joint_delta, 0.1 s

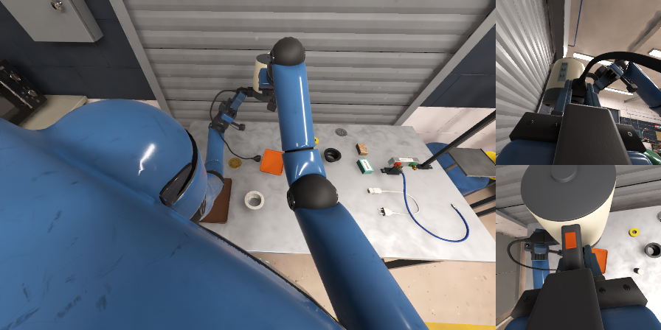R joints -52 69 57 -2 -88 7, 556 390 1247, 41 47 -78, 72 -70 -4, 25. L joints 46 28 63 146 -91 -83, 530 498 1206, 38 -41 83, -77 -63 4, 26. Torso joints 693. Base. Head 43 54. Camera 84 50 1609, 42 40 -81, 68 -73 0

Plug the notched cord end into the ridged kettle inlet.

R501497511498497496475 L501501494506493503526 B500500500 E499500
